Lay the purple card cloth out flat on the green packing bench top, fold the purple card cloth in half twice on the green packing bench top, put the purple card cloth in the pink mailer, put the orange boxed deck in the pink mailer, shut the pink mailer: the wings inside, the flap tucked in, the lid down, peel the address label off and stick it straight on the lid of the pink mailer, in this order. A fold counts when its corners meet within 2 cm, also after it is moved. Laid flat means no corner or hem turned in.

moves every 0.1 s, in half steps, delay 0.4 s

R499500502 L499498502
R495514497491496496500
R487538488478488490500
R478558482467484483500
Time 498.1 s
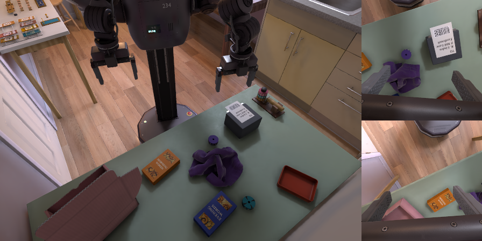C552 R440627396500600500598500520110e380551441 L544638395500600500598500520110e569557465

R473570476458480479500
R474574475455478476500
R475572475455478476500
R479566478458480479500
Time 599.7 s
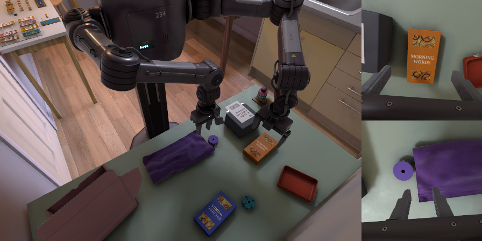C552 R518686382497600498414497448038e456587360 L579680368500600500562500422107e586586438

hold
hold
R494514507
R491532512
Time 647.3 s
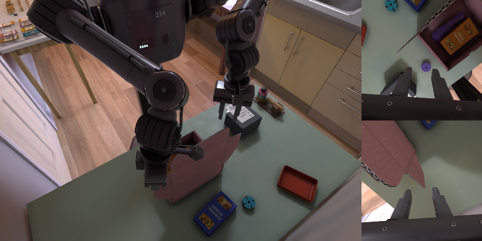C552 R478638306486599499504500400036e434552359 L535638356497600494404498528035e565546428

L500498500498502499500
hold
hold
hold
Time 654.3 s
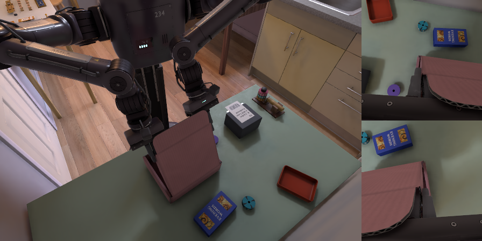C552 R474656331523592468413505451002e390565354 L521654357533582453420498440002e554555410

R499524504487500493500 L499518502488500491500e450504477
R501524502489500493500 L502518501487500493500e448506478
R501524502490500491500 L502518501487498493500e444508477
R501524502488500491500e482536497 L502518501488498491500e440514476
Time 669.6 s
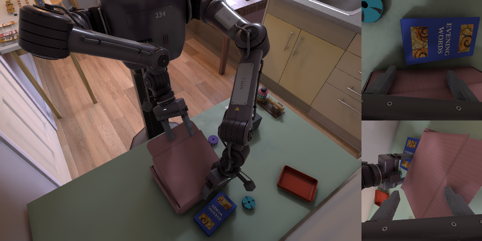C552 R496658353535577447421555528079e426558354 L523695319477596484420472446090e551594398

R499492502500500500500
R499486502502500501500
R499474502503500503500
R499464504507498504500
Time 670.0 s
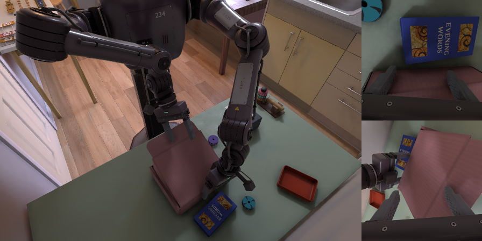C552 R496659352533580450420552530079e425559353 L523695320477596484420472446090e551593398

R499458504507498504500
R498456501507500504500
R499456502507498506500e479478511
R499462502507498506500e483480510
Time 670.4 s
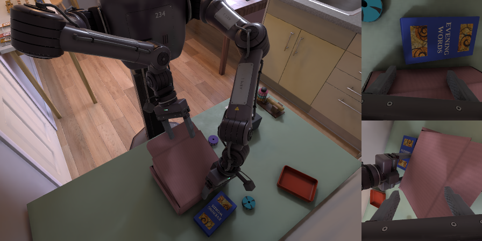C552 R496655352532582452419550531079e423557354 L523695320477596484420472446090e551593398

R499472502
R499480502502500501500
R499492502502500501500
R499498502
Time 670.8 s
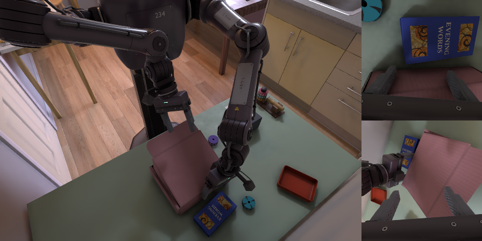C552 R496646352529585457417545532079e417552356 L523695320477596484420472446090e551594398

hold
hold
R494508507509508504528
R488520507518518509500
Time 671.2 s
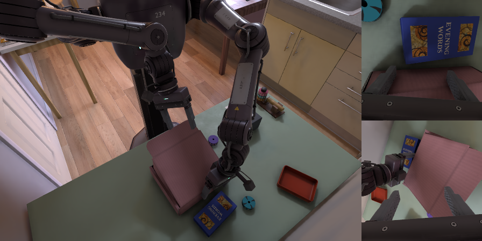C552 R496642352528586459416543533079e415550357 L523695320477596484420472446090e551593398

R483534510531530514500
R478544515543540519500
R475548516548544521500
R475548516546542520500e521542483
R479548515539536516500e520536487
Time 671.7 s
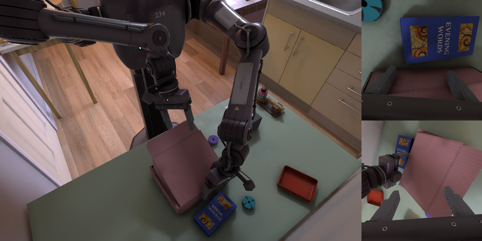C552 R495645353523590463417538542080e416552356 L523695320477596484420472446090e551593398

R487546511530526512500e520540487
R495542505517514506500
R498540501505506503500
R500530500
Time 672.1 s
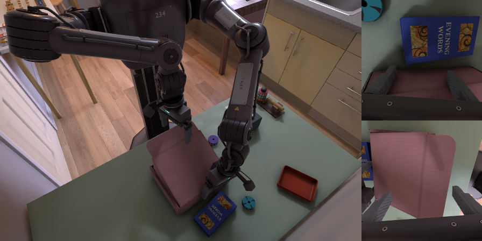C552 R490654355503599489430510571107e421560352 L523695320477596484420472446090e551594398

R502520499
R503508497
R503504495499500498500
R504508493487500493500
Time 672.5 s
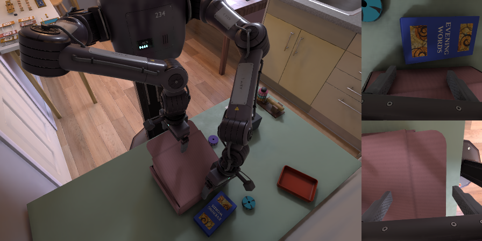C552 R488665357494599508443490582107e424567350 L523695320477596484420472447090e551593398

R504514491479500486500
R509516488474500481500
R513514481472500480500
R516510477479500486500
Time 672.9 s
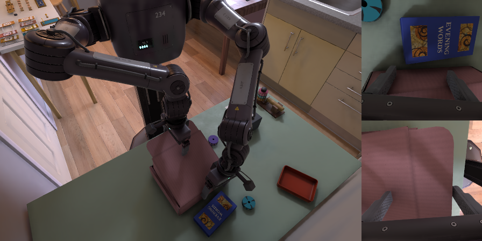C552 R489668356494600508443490582107e425569349 L523695320477596484420472447090e551593398

R516506477486500490500
R516506477e508504500
R514506479e514502502
R513506481
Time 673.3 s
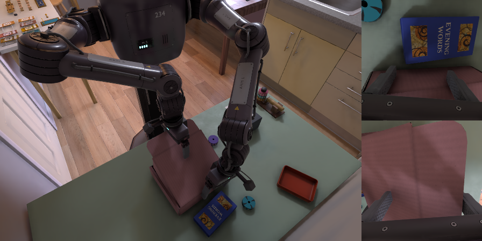C552 R491672352507599489444513582107e421570349 L523695320477596484420472446090e551593398

R515504481503500503500
R516506477505500503500
R517508475505502503500
R514512477505502503500
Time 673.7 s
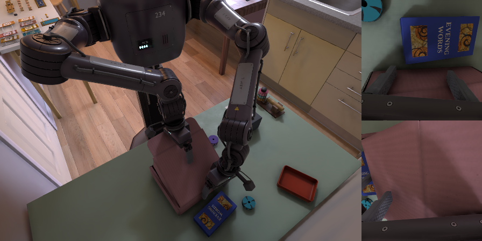C552 R494674347511598484444520581108e422570349 L523695320477596484420472446090e551593398

R511514482505502503500
R507516487
hold
hold
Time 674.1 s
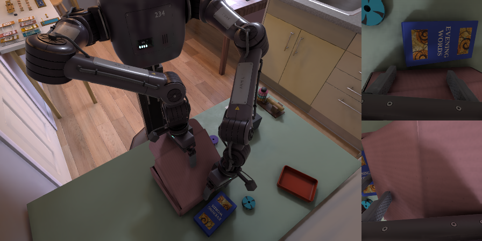C552 R496674345509599486443517581110e425571349 L524694319478596483421472446090e551594398

hold
hold
hold
R495510505
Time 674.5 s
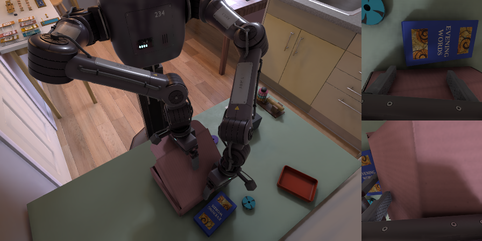C552 R498673342510598486443518581110e425571349 L524694319478596483421472446090e551594398

R494506507509502506500
R491496512505502505500
R487486517
R487480519503500503500
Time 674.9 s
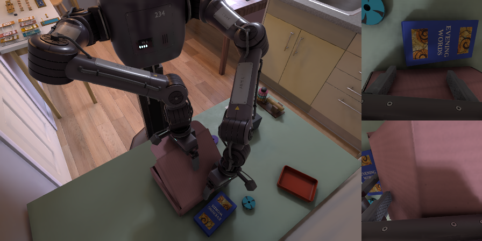C552 R499673342511598485443518580110e425571349 L524694319478596483421472446090e551594398

R487476519500500500500
R486480521
R490490516
R496496507
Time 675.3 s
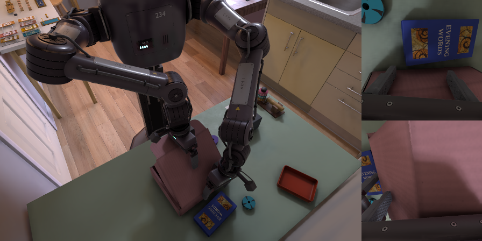C552 R497672343510598486444517581108e424570349 L524695319477596484421472446090e551593398

hold
hold
R497498505
R493496511
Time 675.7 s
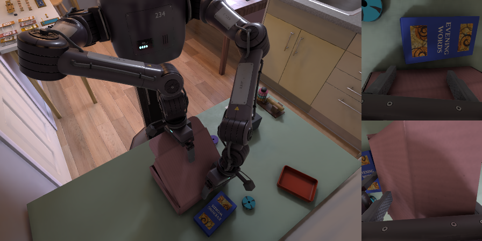C552 R495668346510598485444518581107e422568349 L523695320477596484420472446090e551593398

R489492518
R484490523
R483486527
R483484527500500500500
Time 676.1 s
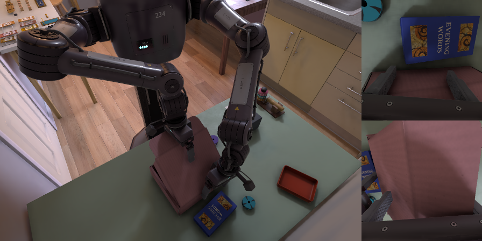C552 R495668347510598486444517581107e421568349 L523695320477596484420472446090e551593398

R489470520497500497500
R495452511493500494500
R497442503491500494500
R499444504487496495472e486466513
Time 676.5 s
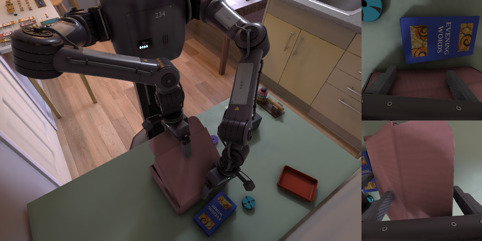C552 R492666350510598485444518581107e419567349 L523695320477596484420472447090e551593398

R500452508479490494500
R501460513469480494500
R501468519458472493500
R501474521450468493500
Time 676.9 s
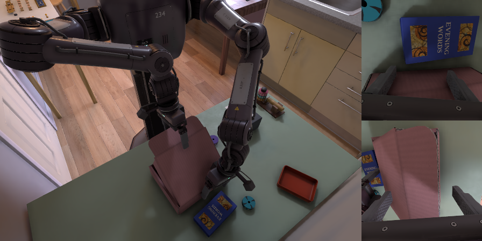C552 R490656353514597481445524580107e414562351 L523695320477596484420472447090e551593398

R502476523446464492500e544468522
R504476526448464493500e562450539
R503480521458472493500e563452543
R502486515472480495500e550468538
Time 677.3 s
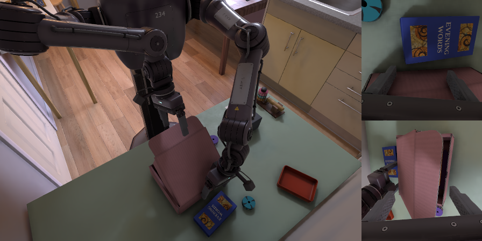C552 R490648355521591465438540567098e415555354 L523695320477596484420472447090e551593398

R500494508486490498500e527482522
R499498504
hold
R497498503500500500500
